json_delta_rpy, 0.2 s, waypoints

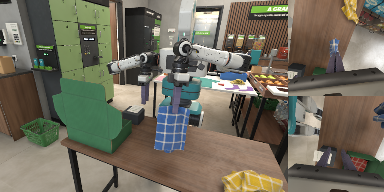R 378 -149 182, 0 0 -100, 100 9 0, 45. L 570 78 254, 13 1 -99, 88 46 12, 3. Base. Camera 1186 205 558, -85 -38 -36, -42 91 2

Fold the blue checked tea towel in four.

{"right": {"position": {"x": 0.0, "y": 0.1, "z": 0.0}}, "left": {"position": {"x": 6.9, "y": -0.6, "z": -1.0}, "rotation": {"roll": 0.9, "pitch": -0.7, "yaw": -7.0}, "grip": 0.02}, "base": {"forward": -0.2, "left": 0.0, "turn_left": 0.0}}
